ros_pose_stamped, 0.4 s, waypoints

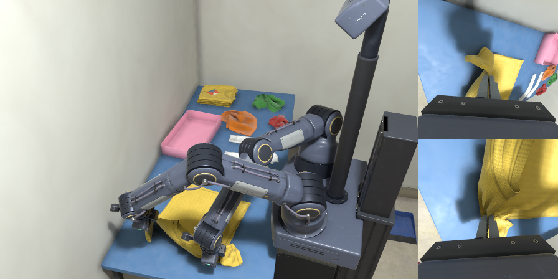R 328 273 30, 3 -35 -94, 9 -93 35, 3. L 566 268 138, 6 -52 -85, 9 -85 53, 3. Base. Camera 28 1018 1159, 30 -74 -60, -93 -36 -3
right_pose: {position: {x: 0.3278, y: 0.2726, z: 0.0296}, orientation: {x: 0.983, y: 0.049, z: 0.009, w: 0.177}}
right_gripper: {position: 0.0030}
left_pose: {position: {x: 0.5656, y: 0.2683, z: 0.1376}, orientation: {x: 0.961, y: 0.050, z: 0.015, w: 0.273}}
left_gripper: {position: 0.0032}
base: {forward: 0.0000, left: 0.0000, turn_left: 0.000}

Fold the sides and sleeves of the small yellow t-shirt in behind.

right_pose: {position: {x: 0.3280, y: 0.2730, z: 0.0298}, orientation: {x: 0.983, y: 0.049, z: 0.008, w: 0.176}}
right_gripper: {position: 0.0000}
left_pose: {position: {x: 0.5569, y: 0.2703, z: 0.1279}, orientation: {x: 0.960, y: 0.050, z: 0.015, w: 0.274}}
left_gripper: {position: 0.0000}
base: {forward: -0.0002, left: -0.0001, turn_left: 0.000}
